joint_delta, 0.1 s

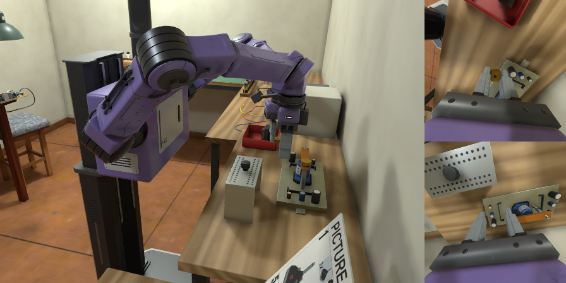R joints 141 20 53 94 -15 -91 80, 478 -68 968, 0 1 -100, 1 100 1, 42. L joints 127 40 65 110 87 98 139, 446 130 915, 0 0 -100, 96 29 0, 24. Torso joints 608. Base. Camera 492 -858 1329, -24 88 -41, 96 27 1

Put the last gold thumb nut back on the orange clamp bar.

R484597578581468423260500 L492391516330526547536476 B500500500
